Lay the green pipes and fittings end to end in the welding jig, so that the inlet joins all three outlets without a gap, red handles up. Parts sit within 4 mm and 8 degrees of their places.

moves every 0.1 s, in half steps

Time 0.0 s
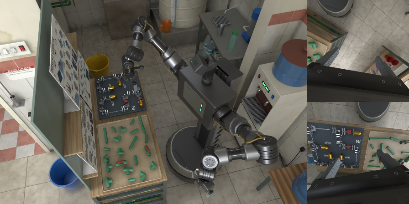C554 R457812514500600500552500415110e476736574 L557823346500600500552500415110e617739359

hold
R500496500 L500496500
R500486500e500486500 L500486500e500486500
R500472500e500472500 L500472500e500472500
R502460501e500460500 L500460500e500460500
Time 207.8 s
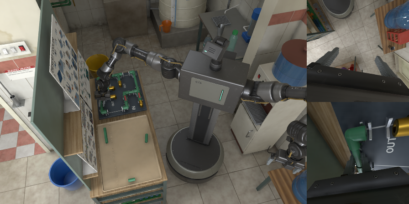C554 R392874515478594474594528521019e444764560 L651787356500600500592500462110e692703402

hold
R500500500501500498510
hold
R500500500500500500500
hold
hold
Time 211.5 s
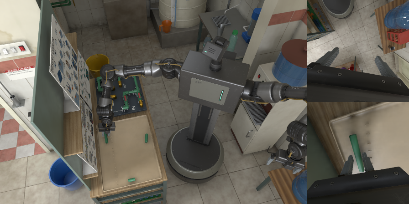C554 R406880454475597493594526524029e427775509 L651787356500600500592500462110e692703402

R497514498
R498508499
hold
hold
R500500500500500500480
hold
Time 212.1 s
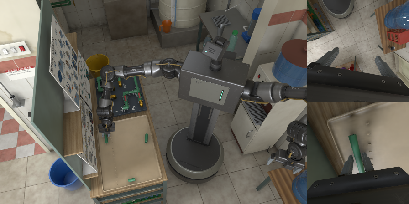C554 R406881454475597493594526524029e427776508 L651787356500600500592500462110e692703402

hold
hold
R502498501
R503486502
R506472502
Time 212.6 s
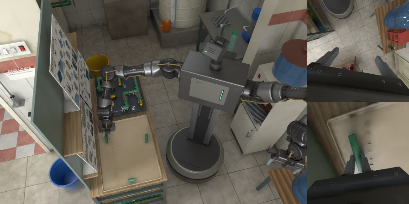C554 R406880454475597493594526524019e427776508 L651787356500600500592500462110e692703402

R514448505
R520428510500496500500
R523420519501488498500
R523426527502482497500
R518446533502474497500
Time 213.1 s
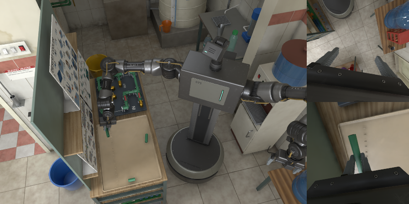C554 R411863458477597492592525531019e427769519 L651787356500600500592500462110e692703402

R513470537502468494500
R507488540503464492500
R506496539504464495500
R505500541504464495500
R506500542504464495500
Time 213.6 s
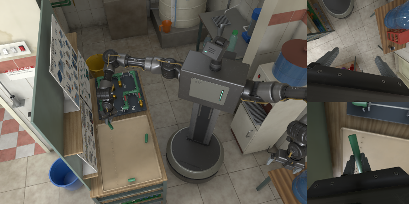C554 R413859468484598488578520559019e430766532 L651787356500600500592500462110e692703402

R506500542504462495500
R507500540504464495500
R507500540505464496500
R506500542505462496500
R505500541505462496500
